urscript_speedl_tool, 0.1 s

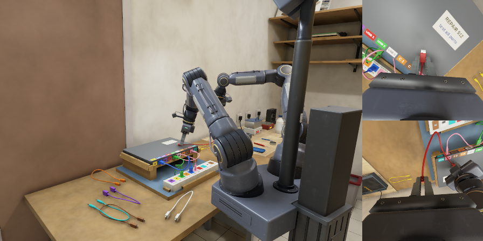R 186 252 1312, -20 96 21, -80 -3 -60, 9. L 13 400 1269, -26 97 2, 10 0 99, 15. Base. Camera 543, 0 21 98, 100 -2 0

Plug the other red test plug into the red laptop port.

speedl(in_tool([0.184, 0.055, 0.068, -0.33, 0.38, 1.24]), a=5) # right
rq_move(255) # right
speedl(in_tool([0.139, -0.104, 0.009, -0.17, 0.03, 0.79]), a=5) # left
rq_move(255) # left
set_base([0.000, 0.000, 0.00])
